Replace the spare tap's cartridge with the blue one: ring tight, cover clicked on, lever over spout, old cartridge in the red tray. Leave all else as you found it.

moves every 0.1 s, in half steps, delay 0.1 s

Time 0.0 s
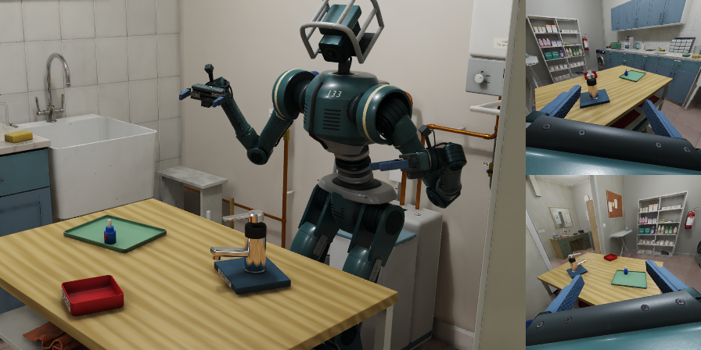C516 R448602828474506404404486525110e502661894 L583624705401512488491526596110e648660772

hold
B502501505
B508502518
B516504535
B523506550
B527508560
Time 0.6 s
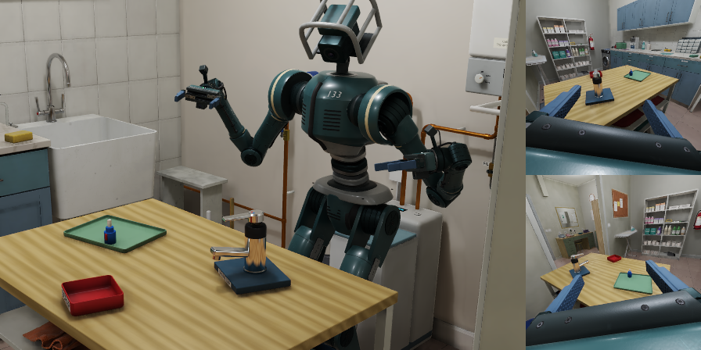C516 R444602811483506402402486516110e491661881 L590623702403512478482526595110e648660774

B530509565
B530509566
B527508561
B522507550
B515505535
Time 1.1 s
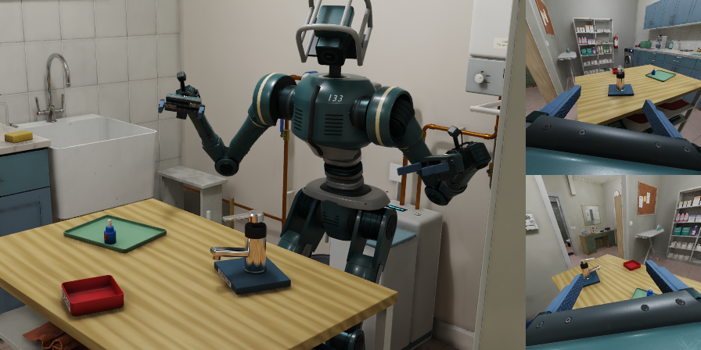C516 R441602768506507400401486493110e471661847 L608624695411512457461526588110e648660779

B508503518
hold
B500500500
B501500502
B502500505
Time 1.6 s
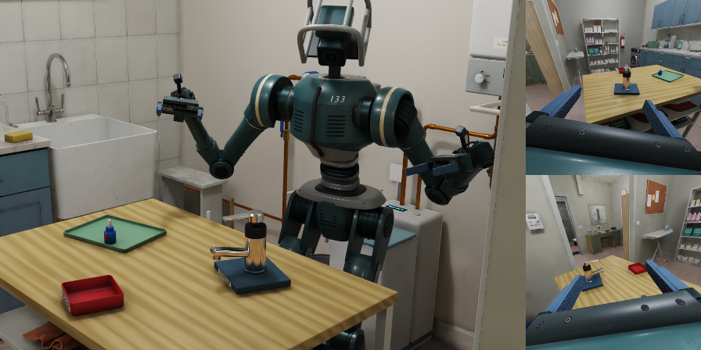C516 R442602762509506401402486490110e469661842 L611623694412512454458526587110e648660780

B503500507
B504501508
B504501509
B505501510
B505501511
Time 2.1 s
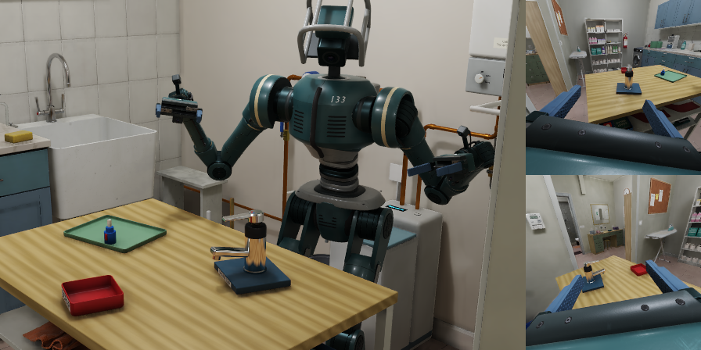C516 R442602756512506401402486487110e467661837 L614624694414512451455526586110e648660781

B506502513
B506502514
B507502515
B507502515
B507502516
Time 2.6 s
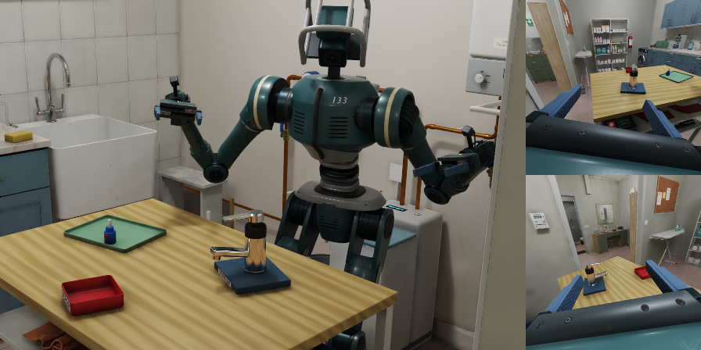C516 R444602746518506402403486482110e464661828 L618624693416512447451526583110e648660781

B507502516
B508502517
B508502518
B508502518
B508502517
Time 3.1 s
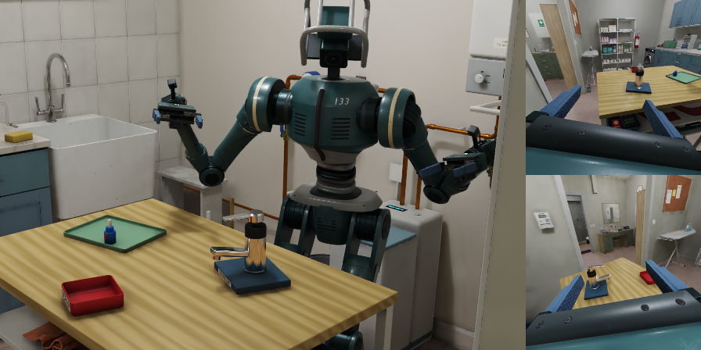C516 R446602734524506403404486475110e461661817 L624624693420512441445526580110e648660783

B508502517
B508502517
B508502517
B507502517
B507502516
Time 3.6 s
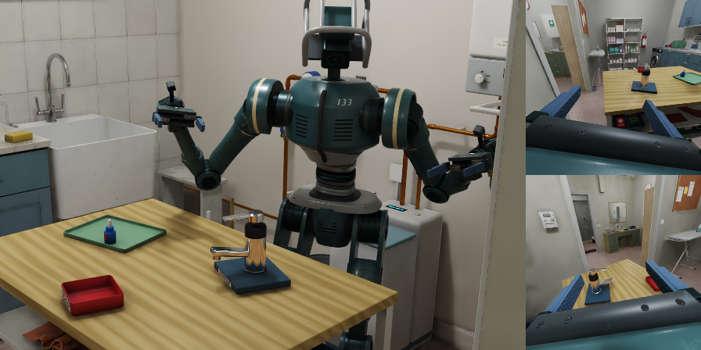C516 R449602722530506405406486469110e459661806 L629624693424512436440526576110e647660784

B507501515
B507501514
B506501513
B505502512
B505502511
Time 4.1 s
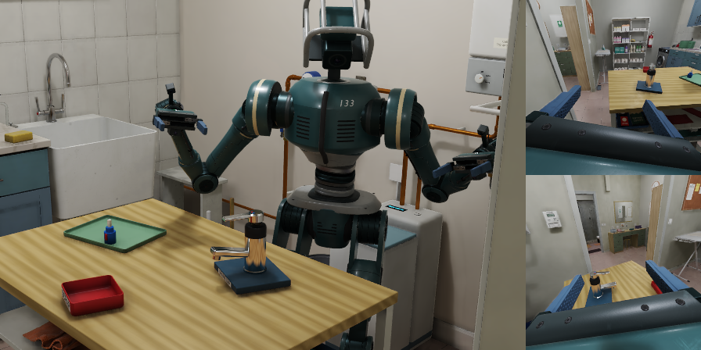C516 R452602714535506406408486465110e457661799 L633624693427512433437526573110e647660785

B504501510
B504501508
B503501507
B502501506
B502500504
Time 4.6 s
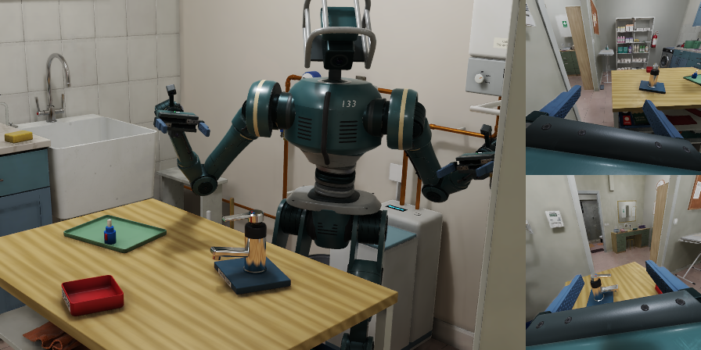C516 R455602707538507408409486461110e457661792 L636624693430512430434526571110e647660786

hold
B501500501
hold
hold
hold
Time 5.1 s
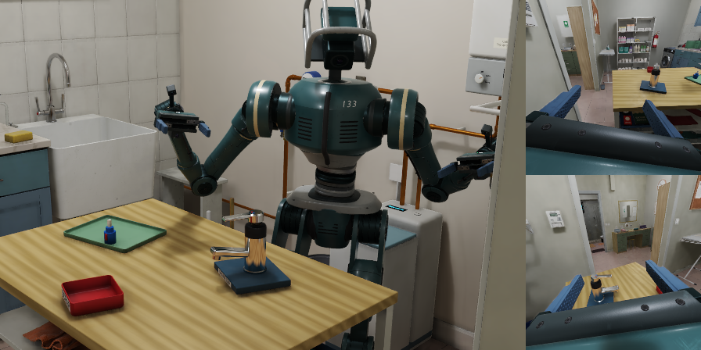C516 R455602707538506408409486461110e457661791 L637624693430512430434526570110e647660786

hold
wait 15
R505502496503498496460 L484504494502504499460
R511504490507494490460 L465510486503508496460
R518506483512490483460 L442518474506512495460
R523508478517488479500 L424526465507516492460
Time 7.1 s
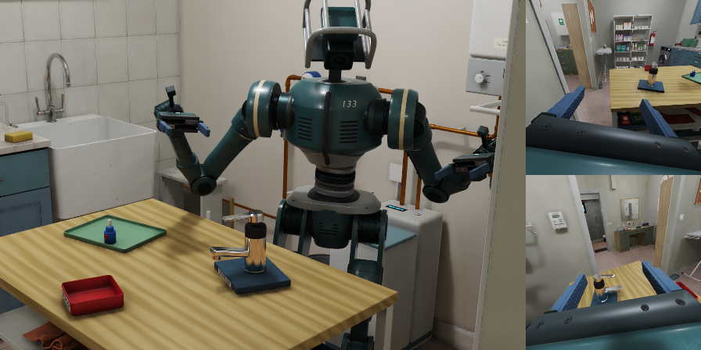C516 R457602705542507409410492458093e456660791 L631625691427514433437526573093e647660785

R530510475521486479500 L412528462507520492460
R535510475523484478500 L406530460509522491461
R535508475525484477500 L406530460509522491500
R534508473528486480500 L406530460510520489500
R536508474529486482500 L407530462510520489500
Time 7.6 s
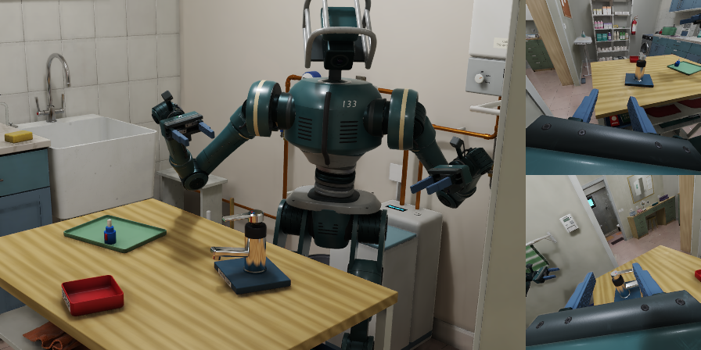C516 R466605697558517420419523446067e447653787 L604633679417527451456523587043e659659768

R539508475530486484500 L407530462509522491500
R539506475532488487500 L408532459509522491500
R538506473533490491500 L410532458511520490500e508494386
R539508475534492493500 L410530458511520490500e490496383
R537508476533492496500 L410530458509522491500e473498385
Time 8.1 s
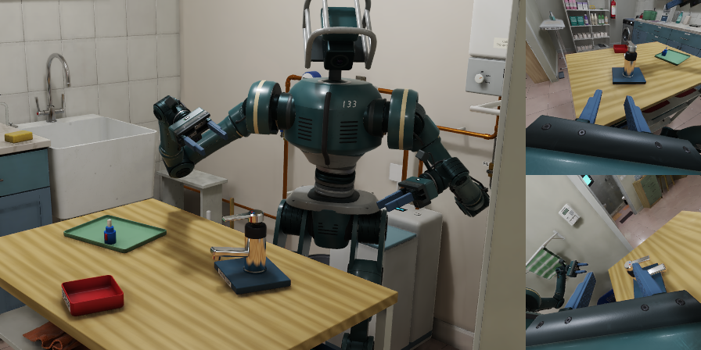C516 R477607690569532435429548449067e436640781 L579642669412537472477518596040e663657739

R536508477535496499500 L410530458509522491500e456500392
R536508479537498503500 L410530458509520491500e440504400
R535510479536500505500 L411532460508520489500e429504410
R532512478535504508500 L408536464508520489500
R530512479534506511500 L408538468509520491500
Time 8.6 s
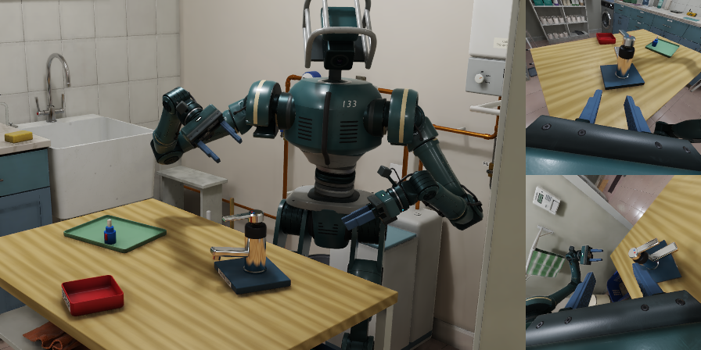C516 R487609684569553450428561466067e431627767 L553650658412547494499511599040e646658714

R530512479533508513500 L407540471509520491500
R528512480529512515500 L409544476509518491500
R524514480527514516500 L410550482508516494500
R522514481526518519500 L414554491506516495500
R520514482523520520500 L422554499506514495500
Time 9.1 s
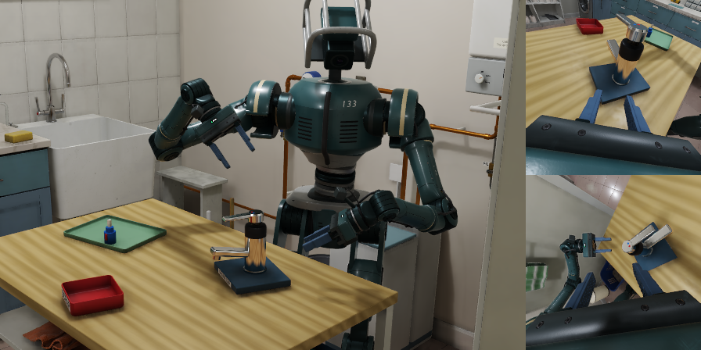C516 R495613678554575462417556493067e434620748 L529663654416553513517503599040e624656700

R516514482519520522500 L443544505505508496500
R514514482517522523500 L461530507503504496500e462504500
R514514482515524522500 L482516504
R511514482513526523500e519468460
R508516483510528522500e514458469
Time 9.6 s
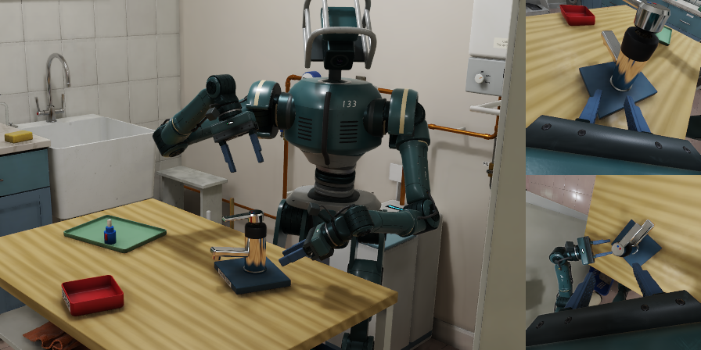C516 R499617673529590466409537519067e440612735 L520670655418554518521500598040e616656699

R506514484508528523500e510454475 L500500500
R503514483506528522500e516456473
R503516483504528522500e517458474
R501516484501528522500e519458475
R501512484499528521500e522460476 Le498498501
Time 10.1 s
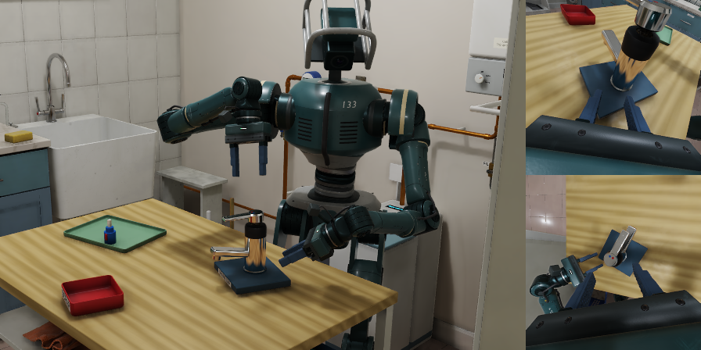C516 R500621669503594467411517543067e444603729 L520670655418555518521500598040e616656699

R500514485499530521500e526460475
R500514485497530521500e525460477
R498512486494528520500e526462479
R499512487493524519500e525466482
R498508490495518513500e522474485
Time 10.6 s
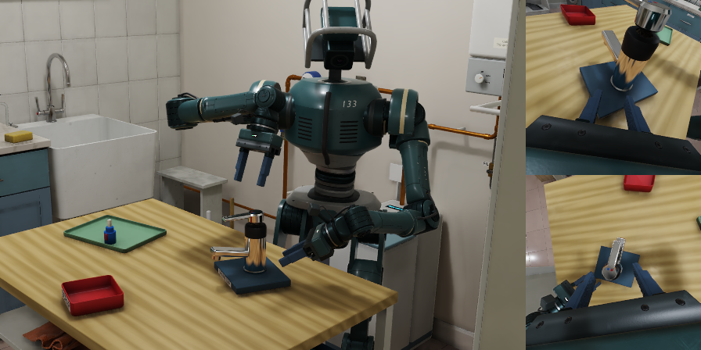C516 R499625665475591467424503565067e450592723 L520670655418554518521500598040e615656699

R499506494497512508500e515482491
R498502496497506504500
R499500498498502501500
R500500500
hold
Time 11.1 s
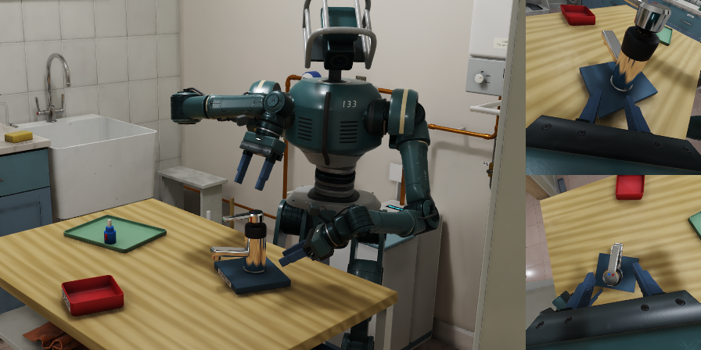C516 R499626664468589468430500571067e453588721 L520670655418554518521500598040e615656699

hold
hold
R505512497500500500490e505492497 L490510502
R511526495501498502500e507486497 L478522506500498500500
R514542493e508498494 L474534506500496500500
R518552492500498500500 L478540506500496500500
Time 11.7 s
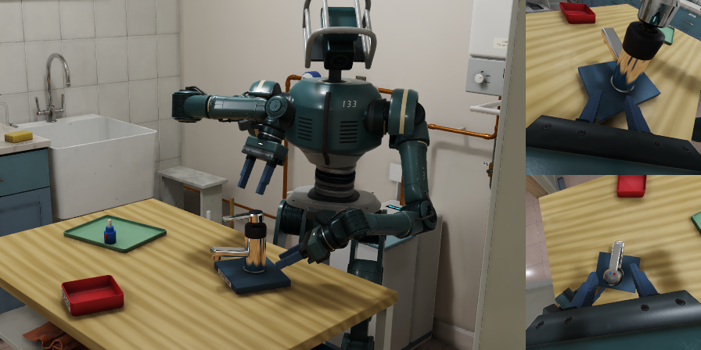C516 R501631663467589468429500570057e455586720 L516674656418554517520500598040e613657700

R515556491 L486538504
R509554496 L494528501499498498500
R504546498 L500524500498500496500
R502538499 L503526501
R499530498 L503534501499500494500
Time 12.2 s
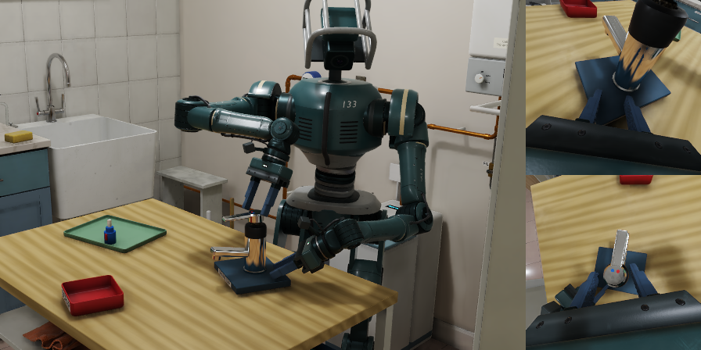C516 R504644662468589467429500570057e456593718 L514679656417554515519501598040e611658702

R499524498 L504542500
L505544502500500491500
hold
R498502496 L508544503499500489500
hold
L507544501
hold
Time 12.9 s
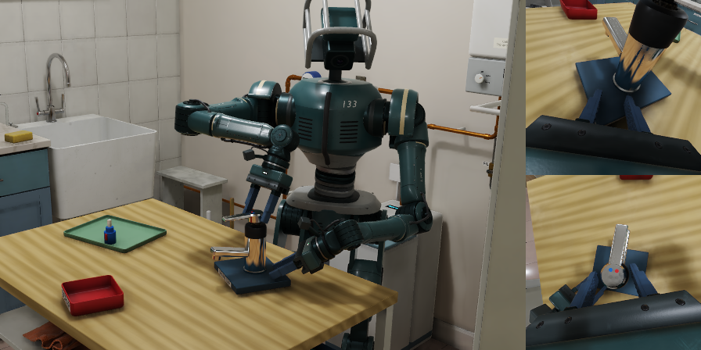C516 R504647662468589467429500570057e456595718 L514679656417553515518501598040e611658702

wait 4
R497504493
hold
hold
hold
R497502495502498499460
R497502493502496499460
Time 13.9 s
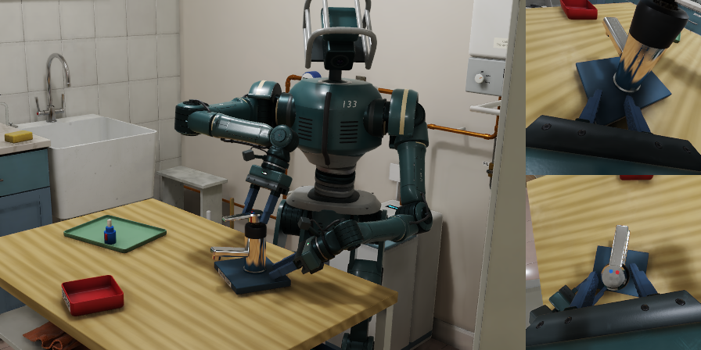C516 R503647661468589467429500570057e456595718 L514679656417553515518501598040e611658702

R497502493502496499460
R497504495500498500460 L506542504499500487500
R499504494500500500490
R499504494500500500490 L507542501
R499504494500500500490
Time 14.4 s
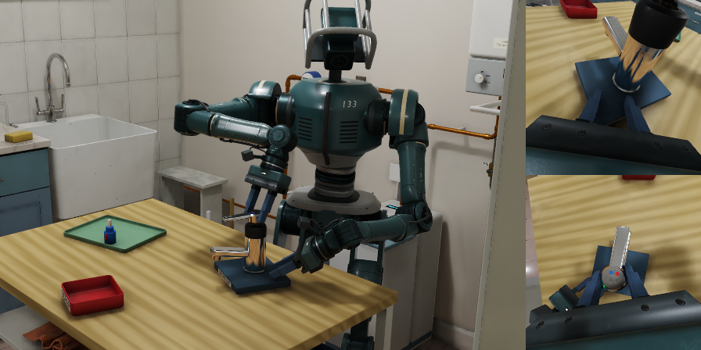C516 R503647661469589467427500568040e456595718 L514679656417554515518501598040e611658701

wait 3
R499494494
R497484495498500501500
R497476495496500502500
R497468495
R497466495
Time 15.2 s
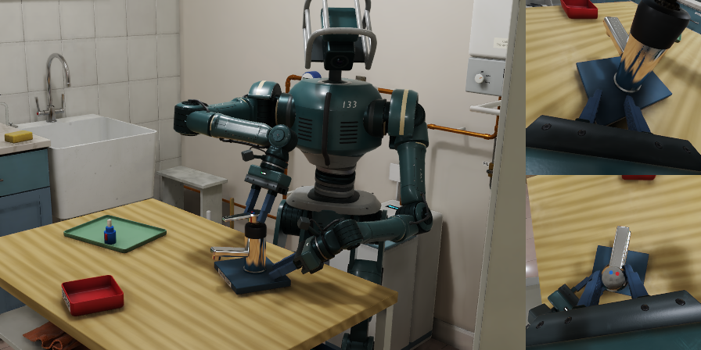C516 R503647661469589467427499568040e455595718 L514679655417554515518501598040e611658701

R499468494
hold
hold
hold
R500480496491500495500
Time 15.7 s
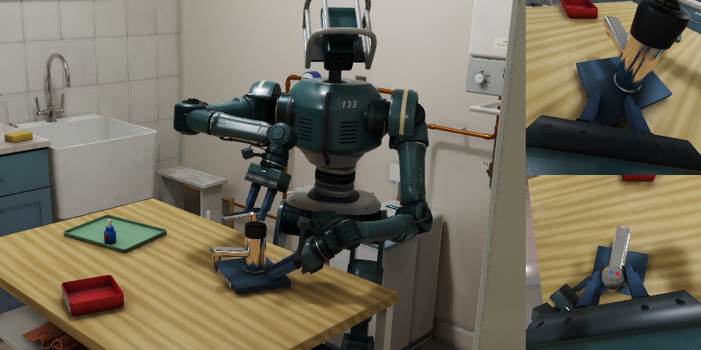C516 R503646661468589467427499568040e456594718 L514679656417554515518501598040e611658701

R500484496489498492500
R498484496502500504500
R498484496512504516500
R500484496500502504500
R500484496486498489500
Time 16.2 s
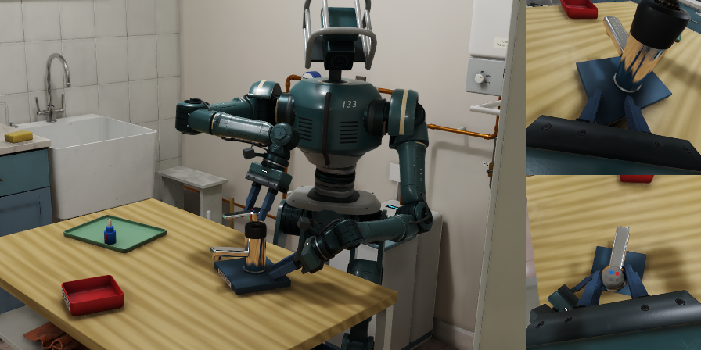C516 R503646661466589470428495569040e457594717 L514679656417554515518501598040e611658701

R498484496494500496500
R498484496509504514500
R500484496501500506500
R500484496486496489500
R500484496494500496500
